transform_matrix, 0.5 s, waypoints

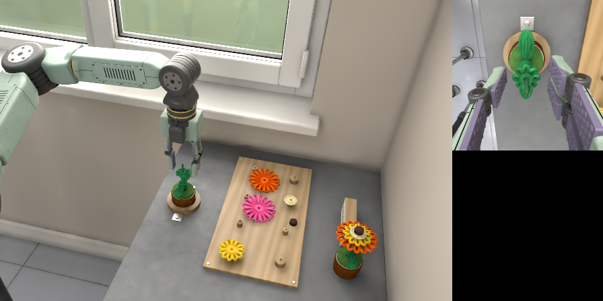R 604 254 127, 1 0 -100, 97 -24 1, 46. Base. Camera 664 -531 822, 4 77 -64, 100 -2 4
matrix: 0.238 0.971 0.008 0.604 0.971 -0.238 -0.002 0.254 0.000 0.008 -1.000 0.127; gripper: 0.046
base: 0.000 0.000 0.000

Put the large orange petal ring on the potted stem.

matrix: 0.044 0.999 -0.019 0.661 0.993 -0.042 0.110 0.272 0.109 -0.024 -0.994 0.159; gripper: 0.086
